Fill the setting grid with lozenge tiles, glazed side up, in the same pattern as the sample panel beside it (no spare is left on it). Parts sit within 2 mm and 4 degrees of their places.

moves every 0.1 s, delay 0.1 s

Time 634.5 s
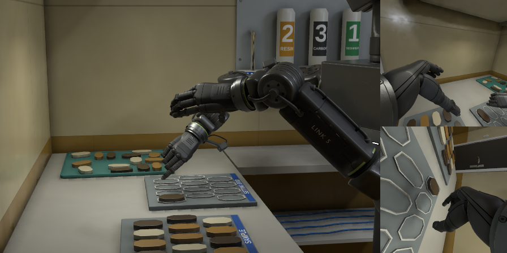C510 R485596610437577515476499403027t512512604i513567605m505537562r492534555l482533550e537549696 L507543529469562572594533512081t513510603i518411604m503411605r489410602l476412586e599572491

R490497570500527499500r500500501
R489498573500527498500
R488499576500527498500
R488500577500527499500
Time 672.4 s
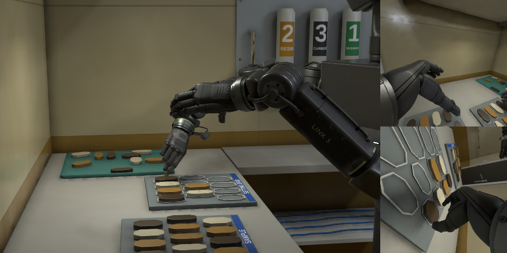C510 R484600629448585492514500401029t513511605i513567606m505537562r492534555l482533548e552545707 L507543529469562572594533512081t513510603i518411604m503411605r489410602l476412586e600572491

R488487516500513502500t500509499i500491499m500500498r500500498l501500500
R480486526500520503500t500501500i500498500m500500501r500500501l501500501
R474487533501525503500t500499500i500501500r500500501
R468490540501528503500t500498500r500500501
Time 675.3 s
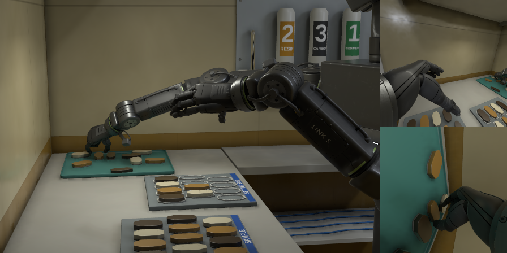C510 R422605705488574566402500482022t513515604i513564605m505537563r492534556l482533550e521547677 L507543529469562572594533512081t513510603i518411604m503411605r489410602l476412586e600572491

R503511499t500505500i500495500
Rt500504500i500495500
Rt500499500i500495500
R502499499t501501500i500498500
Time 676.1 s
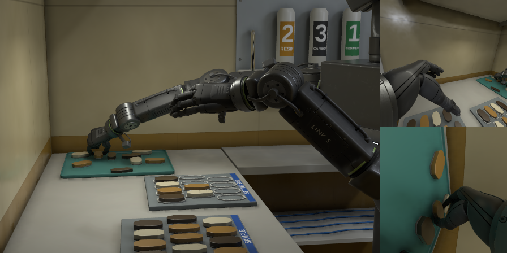C510 R423604704488574566402500482014t513520604i513557605m505537560r492534554l482533549e522547678 L507543529469562572594533512081t513510603i518411604m503411605r489410602l476412586e600572491

R522477482497487499500r500500498l501500498
R530482475496482499500m500500497r500500498
R536486468496478499500r500500498l500500498
R541489463496476499500
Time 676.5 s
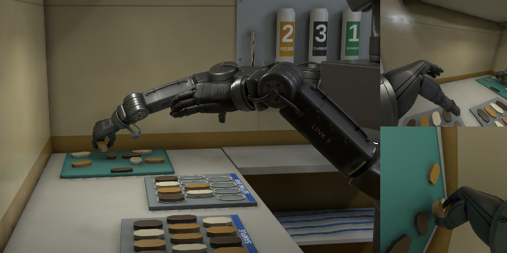C510 R431598697476577560407500463014t512521604i513558605m505537557r492534551l483533546e532542692 L507543529469562572594533512081t513510603i518411604m503411605r489410602l476412586e600572491

R545491458497475499500m501500497r500500498l500500498
R548493455497475499500
R551494453497475498500
R553495450498475498500m500501498r500501498l500501498
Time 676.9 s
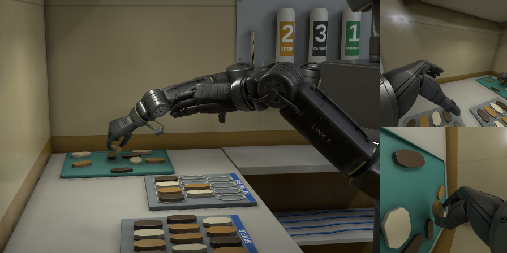C510 R445596683462579549421500439014t512521604i512558605m506537554r492533550l482533545e545544703 L507543529469562572594533512081t513510603i518411604m503411605r489410602l476412586e600572491

R556496448498475498500e536510519
R557498447499475499500e534511517
R558500446499475499500e531510514
R558501445499475499500r499501499l500501499e527508511
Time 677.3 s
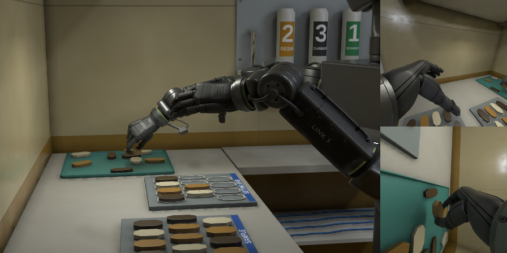C510 R462596666451579537439500420015t512521604i512558605m506538553r492534548l482534543e557547709 L507543529469562572594533512081t513510603i518411604m503411605r489410602l476412586e600572491

R558502445500475499500e525506510
R557502446500475500500
R556503447500475501500
R554504449500475501500
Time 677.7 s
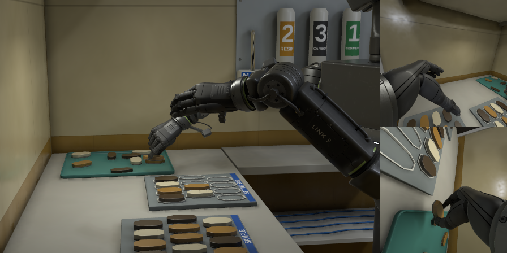C510 R480596649443578524463501407015t512521604i512558605m506538553r491535547l482535543e564549712 L507543529469562572594533512081t513510603i518411604m503411605r489410602l476412586e600572491

R552505452500475501500
R549506455500475502500e506498502
R545508459500475502500e503499501
R542509462500475503500e500498500
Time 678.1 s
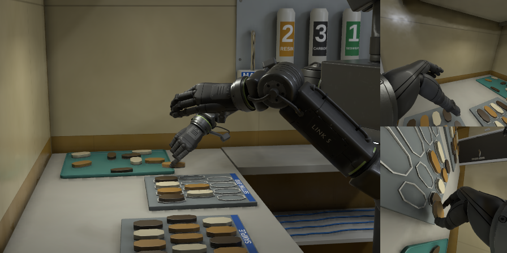C510 R493598636437577510485501401015t512521604i512558605m506538553r491535547l482535543e566548713 L507543529469562572594533512081t513510603i518411604m503411605r489410602l476412586e600572491

R537512467500476503500e496498498
R532515471500478503500
R525515478499483502500
R516510487499489502500
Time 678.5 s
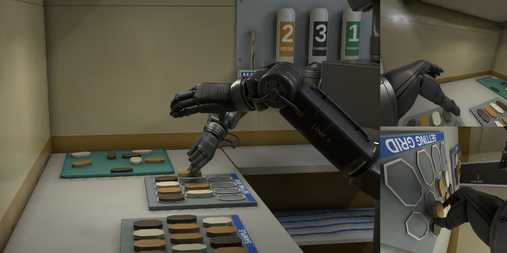C510 R503603626434575493511500401015t512521604i512558605m506538553r491535547l482535543e565548713 L507543529469562572594533512081t513510603i518411604m503411605r489410602l476412586e600572491

hold
hold
R502500499
hold
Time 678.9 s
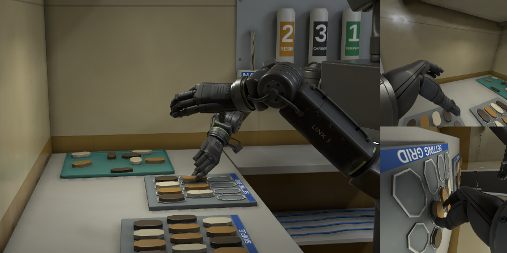C510 R505604625433574491514500401015t512521604i512558605m506538553r491535547l482535543e565547713 L507543529469562572594533512081t513510603i518411604m503411605r489410602l476412586e600572491

hold
R500503500t500505499i501495499
R500506500500499500500t501500500i500499500
R500506500t500499500i500501500
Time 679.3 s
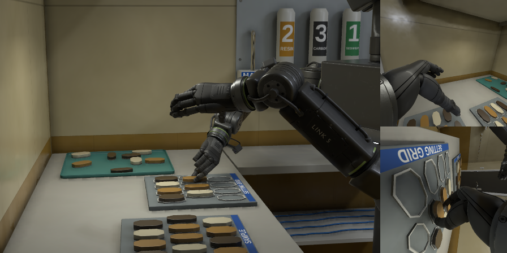C510 R504604625433574491514500401016t512520605i513558606m506538553r491535547l482535543e565547712 L507543529469562572594533512081t513510603i518411604m503411605r489410602l476412586e600572491

Rt500498500i500502500
Rt500498500i500502500
Rt500498500i500503500
R501498500t500496500i500504500m500499503r500499503l500499503
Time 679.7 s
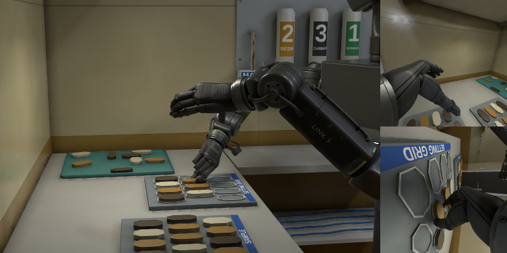C510 R504606625434574490515500401019t513518605i512561606m506538553r491535547l482535543e564547712 L507543529469562572594533512081t513510603i518411604m503411605r489410602l476412586e600572491

R501496500m500499506
R501488500m500498506r501498504l501498505
R500480501501500500500m500500505r500500505l500500503
R491475506503499499500m500500504r500500504l500500503
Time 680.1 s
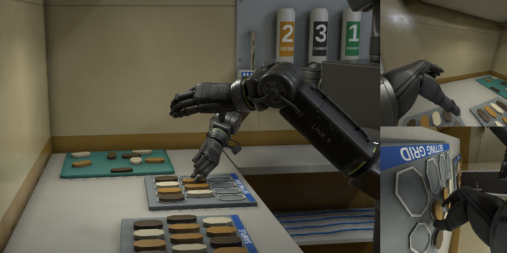C510 R504602625434574491515500401023t513514605i512564606m506536560r492534553l482534547e565546713 L507543529469562572594533512081t513510603i518411604m503411605r489410602l476412586e600572491

R481475513505498499500l500500501
R469480521506497498500r500500502l500500501e493493498
R461485527506497498500e491498497
R453490532505496498500l500500501
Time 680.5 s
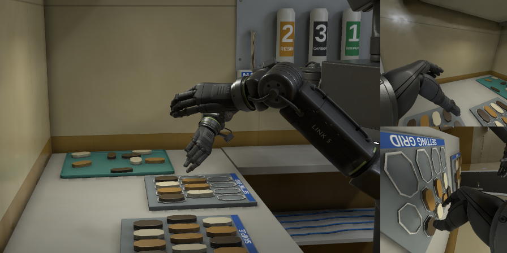C510 R496597631435576493517506402023t513514605i512564606m506536562r492534555l481534549e564544712 L507543528469562572594533512081t513510603i518411604m503411605r489410602l476412586e600572491

R448493536504496498500
R443497539502496498500
R441500541501496497500
R440503542500496497500
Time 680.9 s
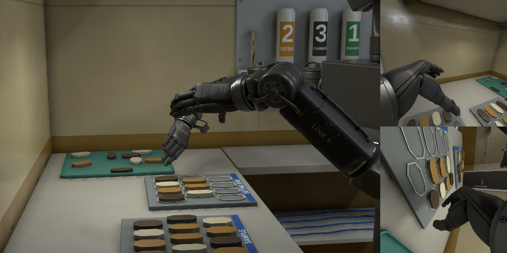C510 R478596642438578493522508403023t513514605i512564606m506536562r492534555l481534549e557544710 L507543529468562572594533512081t513510603i518411604m503411605r489410602l476412586e600572491

R441505541499496497500
R445509539498496497500
R449512536497497497500
R457517531496497496500
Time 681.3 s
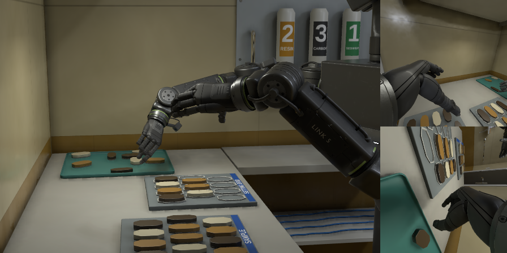C510 R460599655442581488527505404023t513514605i512564606m506536562r492534555l481534549e545544703 L507543529468562572594533512081t513510603i518411604m503411605r489410602l476412586e600572491

R464521526496497497500
R477517517497498498500
R488510509
hold
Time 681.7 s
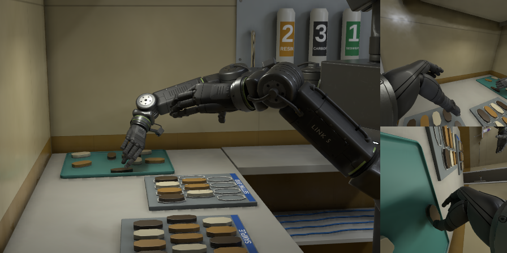C510 R451604661446582483530500405023t513514605i512564606m506536562r492534555l481534549e536545695 L507543529469562572594533512081t513510603i518411604m503411605r489410602l476412586e600572491

hold
hold
hold
R501507500t500503500i500496500l501499501
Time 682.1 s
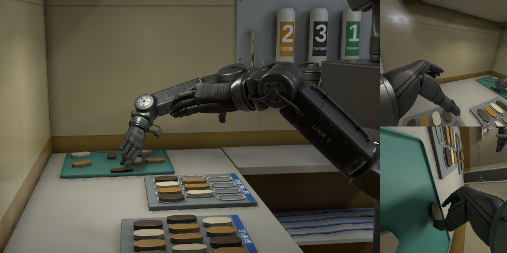C510 R450604661445582483530500404023t513514605i512564606m506536562r492534555l481534549e535545695 L507543529469562572594533512081t513510603i518411604m503411605r489410602l476412586e600572491

R501512501t500505500i500494500
R501511501t500505500i500494500
Rt500505500i500494500
R501501500t500505500i500500499
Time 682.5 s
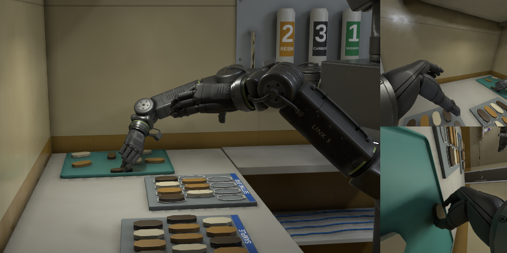C510 R450608662446582483529500404016t513519605i512559606m506536562r492534555l482533550e534546694 L507543529469562572594533512081t513510603i518411604m503411605r489410602l476412586e600572491

R501497499t500502499i500496499
R501488499t501506498i501492498m500500499r500500499l500500499
R503479498501501500500t501509497i502487497m500500497r500500497l500500498
R513472494505505499500t501510498l501500498
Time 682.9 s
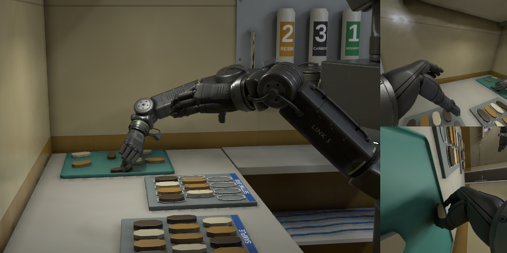C510 R450606661446582484529501404015t513519604i513557605m506536561r492534554l482533549e535545695 L507543529469562572594533512081t513510603i518411604m503411605r489410602l476412586e600572491

R526470487510510497500m500500497l501500498
R540474480513514497500i501490498m500500497r500500498l501501498
R550480475513516497500r500500498
R559486471510514498500m500500497r500500498l500500498
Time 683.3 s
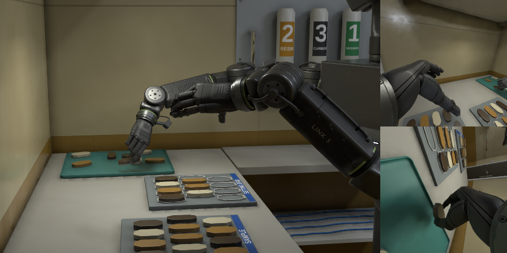C510 R460598657448585501517512402015t513519604i513557605m506536557r492534552l483533547e545543703 L507543529469562572594533512081t513510603i518411604m503411605r489410602l476412586e600572491

R565491469507512498500
R570496468502508499500m500500497r500500498l500500498
R572501469498505500500e539505516
R570506471494501502500e541507515
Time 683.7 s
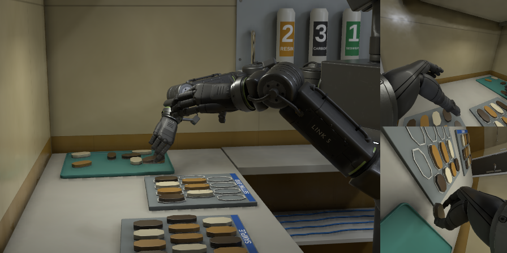C510 R481596648449585511506517402015t513520604i513557605m506536554r492534550l482533545e558544710 L507543529469562572594533512081t513510603i518411604m503411605r489410602l476412586e600572491

R566511473491497503500m500501499r500501498l500501499e540505513
R558517478488494504500e539504511
R548522482486492504500e533504508
R533518489489494503500
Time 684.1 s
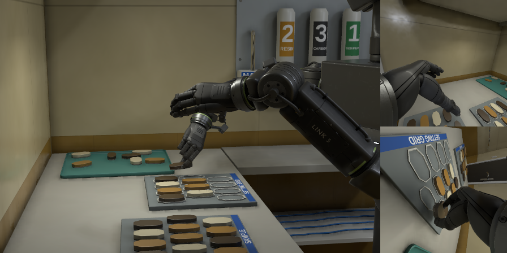C510 R499600641444583500510506401015t513520604i513557605m506537553r492534548l482534544e571546714 L507543529469562572594533512081t513510603i518411604m503411605r489410602l476412586e600572491

R518512494r500501499l500501499
R508505498497498500500
hold
hold
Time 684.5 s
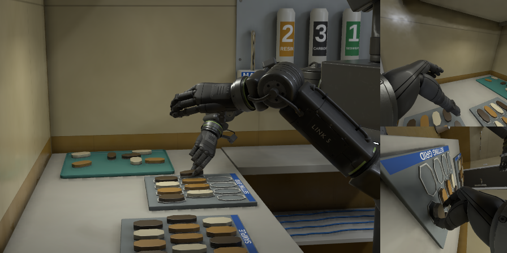C510 R504604639444582493513501401015t513520604i513557605m506537553r492535547l482535543e574546715 L507543529469562572594533512081t513510603i518411604m503411605r489410602l476412586e599572491

hold
hold
R502500499499499505500
R503501499499498510500
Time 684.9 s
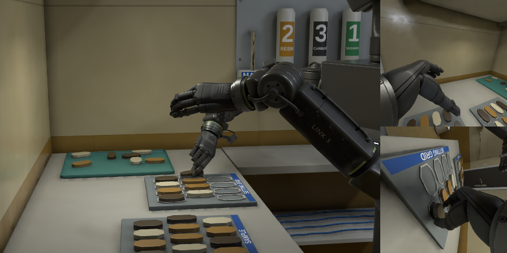C510 R504604639443582492514500401015t513520604i513557605m506537553r492535547l482535543e574546715 L507543529469562572594533512081t513510603i518411604m503411605r489410602l476412586e600572491

R504501499499498510500
hold
R502500500500499503500
hold
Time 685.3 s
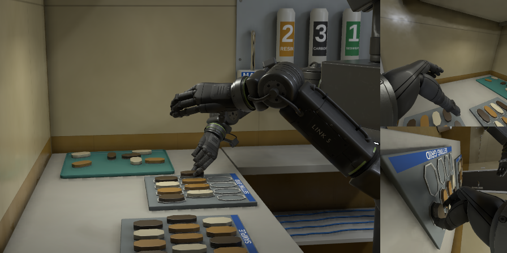C510 R504604639436577491515501401015t513520604i513557605m506537553r492535547l482535543e577546715 L507543529469562572594533512081t513510603i518411604m503411605r489410602l476412586e600572491

hold
hold
R502502500t500508498i501492498r500501500
R501505500t500503500i500497500r500501500
R501505500t500499500i500501500r500499500
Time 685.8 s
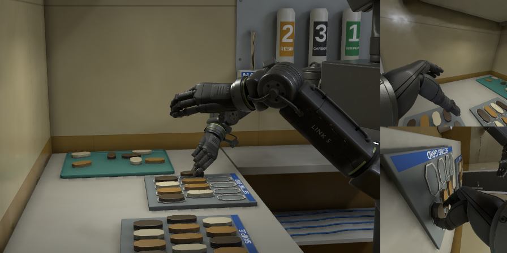C510 R504604639436576490516501401015t513519604i513557605m506537553r492536547l482535543e576546715 L507543529469562572594533512081t513510603i518411604m503411605r489410602l476412586e600572491

Rt500499500i500501500r500499500
Rt500498500i500502500
Rt500498500i500502500
R501498500t500495500i500506500m500500501r500500501l500499501
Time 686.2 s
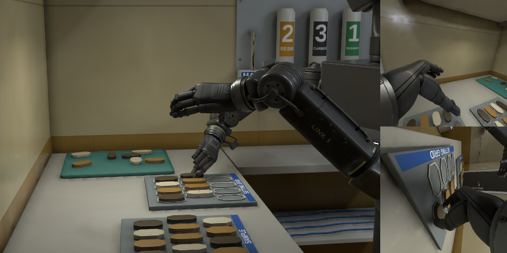C510 R504606639436577490516501401018t513517604i512559606m506537553r492535547l482535543e576546715 L507543529469562572594533512081t513510603i518411604m503411605r489410602l476412586e600572491

R501496500t500497500m500499505r500498502l500500502
R501488500m500499506r500499505l500498504
R502482500m500499506r500499504l500499502
R502483500m499500505l501499504
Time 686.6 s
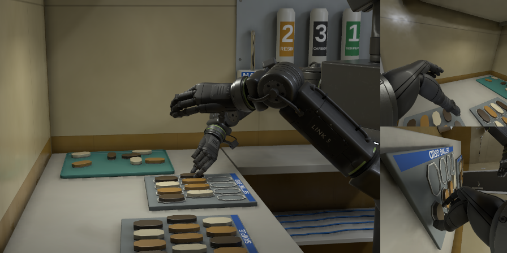C510 R504603639436577490516501401024t513514604i512564606m506536559r492534551l482534546e577546715 L507543529469562572594533512081t513510603i518411604m503411605r489410602l476412586e600572491

Rr500500502l501499503
Rr499501503l501499503
hold
Ri500499500r500500502l500500501
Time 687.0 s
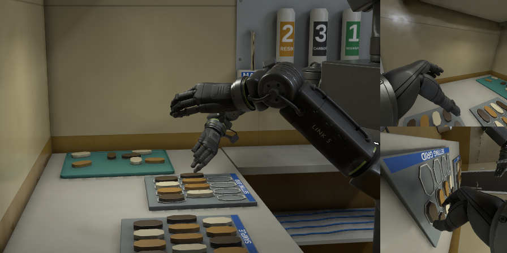C510 R504601639436577490516501401024t513514604i512565606m505536562r492534554l482533549e578546716 L507543529469562572594533512081t513510603i518411604m503411605r489410602l476412586e600572491

hold
R499498500500501500500t500498500i500502500
R491492504500502498500t500492500i500508500
R480487508500503497500t500487500i500513500
R469485514500506496500t500486500i500514500
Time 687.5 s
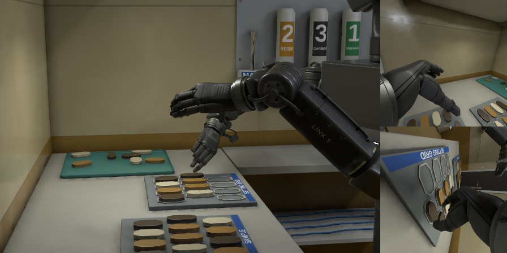C510 R503600640437577491515501401030t513510605i512569606m505536562r492534555l482533550e577546715 L507543529469562572594533512081t513510603i518411604m503411605r489410602l476412586e600572491

R460486518501508496500e478501496
R451489522501511496500e472501494
R445492524500512496500e468502492
R440494527500514496500
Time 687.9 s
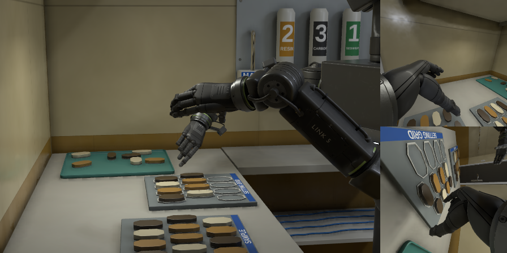C510 R490596646440580497506501400048t513498604i512581606m505536562r492534555l482533550e569546714 L507543529469562572594533512081t513510603i518411604m503411605r489410602l476412586e600572491

R436496529500515497500
R433498531500516498500
R430499532500517499500
R429500532500519500500
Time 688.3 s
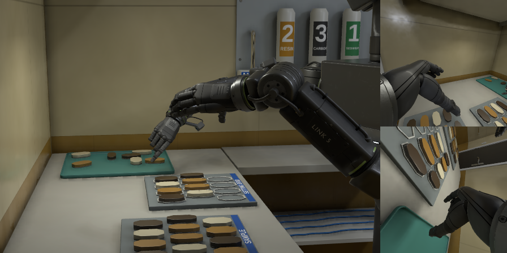C510 R469595655444583505491500400048t513498604i512581606m505536562r492534555l482533550e556545709 L507543529468562572594533512081t513510603i518411604m503411605r489410602l476412586e600572491

R428502532500520500500
R429503532501522501500
R431505531501523502500
R434506529502524503500
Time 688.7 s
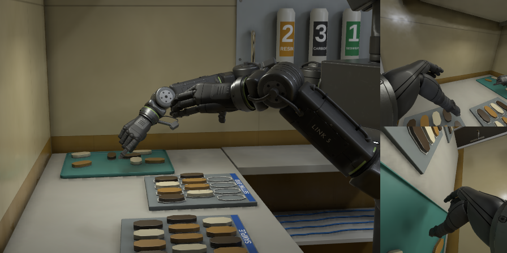C510 R446596665448584517470500405048t513498604i512581606m505536562r492534555l482533550e542543701 L507543529468562572594533512081t513510603i518411604m503411605r489410602l476412586e600572491

R437508528502525504500
R442509525503527504500
R447512523503527504500
R455515519504526504500
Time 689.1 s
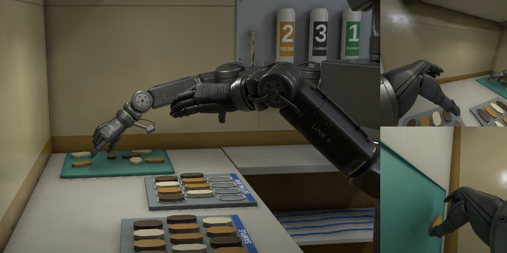C510 R424600675453582533442500418048t513498604i512581606m505536562r492534555l482533550e528544687 L507543529468562572594533512081t513510603i518411604m503411605r489410602l476412586e600572491

R462517516504524504500
R475513510503517504500
hold
hold
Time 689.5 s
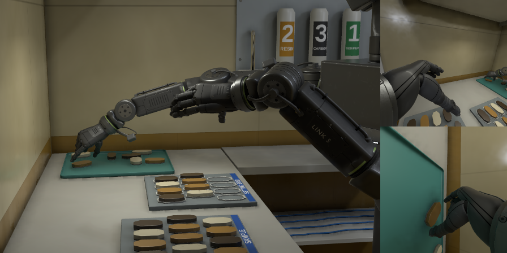C510 R415604679459580544427500431048t513498604i512581606m505536562r492534555l482533550e520548674 L507543528469562572594533512081t513510603i518411604m503411605r489410602l476412586e600572491

hold
hold
hold
hold
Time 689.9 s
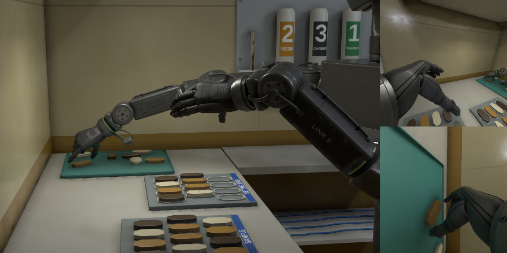C510 R414605679459579545426500433048t513498604i512581606m505536562r492534555l482533550e520549674 L507543528469562572594533512081t513510603i518411604m503411605r489410602l476412586e600572491

hold
R503498499
hold
R503497499
hold
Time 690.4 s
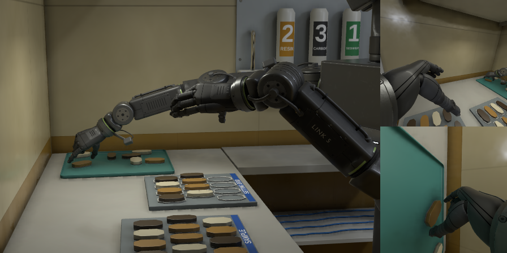C510 R414604679459579546426500433048t513498604i512581606m505536562r492534555l482533550e520548674 L507543529469562572594533512081t513510603i518411604m503411605r489410602l476412586e600572491

hold
hold
R503506500t500503500i500499500
R503512500500499500500t500505500i500497500
Rt500505500
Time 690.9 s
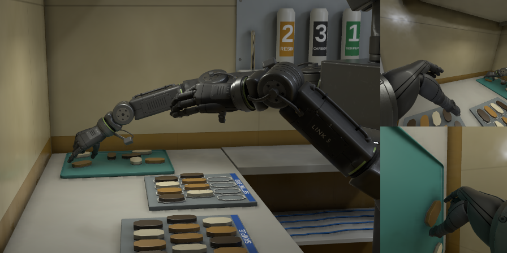C510 R414605679459579545426500433046t513499604i512580606m505536562r492534555l482533550e520549674 L507543529469562572594533512081t513510603i518411604m503411605r489410602l476412586e600572491

Rt500505500i500497500
Rt500504500i500497500
R503497499t500501500
R503488499t500503500i500498500
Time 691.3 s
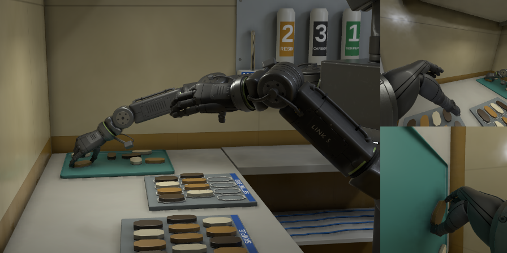C510 R414608679458579545427500432041t512504604i512577606m505536562r492534555l482533550e520550673 L507543529469562572594533512081t513510603i518411604m503411605r489410602l476412586e600572491

R504479498500499500500t501508501i501494501m500500498r500500498l500500499e502484507
R510475494501495500500t501511500i501491501m501500497l500500498
R518476488502489499500t500510500r500500497l501500498
R527482482502483498500i500489500m500500497l501500498
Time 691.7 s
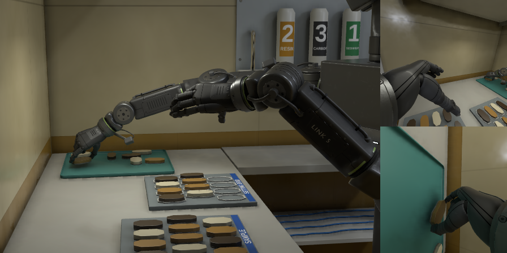C510 R416602678457579544430501429039t513505605i513577606m505536559r492534553l482533548e522545678 L507543528469562572594533512081t513510603i518411604m503411605r489410602l476412586e600572491

R534486478502478498500t500509500m500500497r500500498l501500498
R539489474502475498500r500500498l500500498
R543490470502474498500t500510500i500491501m500500497r500500498l500500498
R547491467502473499500
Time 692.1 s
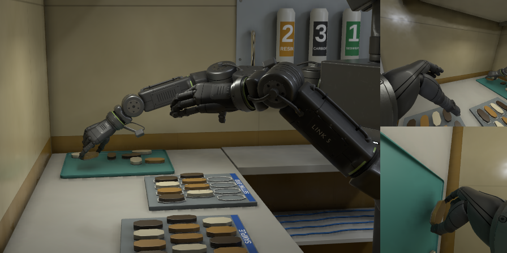C510 R425598671450579536446504416039t513505605i513576606m505536557r492534551l483533546e530542689 L507543529469562572594533512081t513510603i518411604m503411605r489410602l476412586e600572491

R550492464502472499500m500500498r500500498l500500498
R554494462502471499500
R556495460502471499500m500501498r499501498l500501499
R558496458502471499500
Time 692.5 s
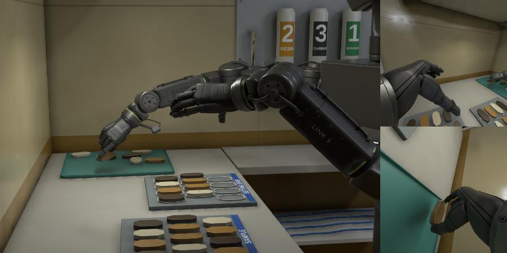C510 R442597659441578520477507403039t513505605i512577606m505537554r492534549l482533544e539543699 L507543529469562572594533512081t513510603i518411604m503411605r489410602l476412586e600572491

R560496457501470499500
R561497456501469499500
R562497456500469500500r500501499l500501499
R562498455500468500500
